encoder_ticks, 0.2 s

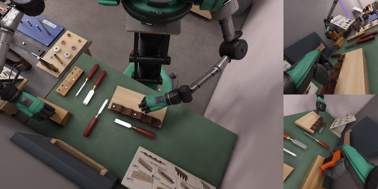R joints 98 68 -116 59 144 -68 -89, 494 -467 979, 0 3 -100, 44 90 3, 36, tips 16 19 124, 21 70 125, 4 70 126, -12 67 121, -28 68 109. L joints 36 38 -56 100 95 -35 -53, 438 -35 926, 12 -48 -87, -22 84 -50, 0, tips 21 -44 81, 17 -48 125, 6 -44 74, -10 -40 66, -22 -39 60. Torso joints 337. Base. Camera 663 -55 1732, -33 2 -94, -5 100 4
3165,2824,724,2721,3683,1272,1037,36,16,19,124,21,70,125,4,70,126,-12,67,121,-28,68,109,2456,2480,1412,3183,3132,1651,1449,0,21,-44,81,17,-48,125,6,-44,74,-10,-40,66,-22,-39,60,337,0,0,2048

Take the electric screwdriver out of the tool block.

3215,2842,739,2747,3639,1238,1087,21,19,55,112,20,41,116,4,52,120,-12,61,119,-28,62,109,2455,2481,1412,3184,3133,1652,1448,0,21,-44,81,17,-47,125,6,-44,74,-9,-40,66,-22,-39,60,337,0,0,2048
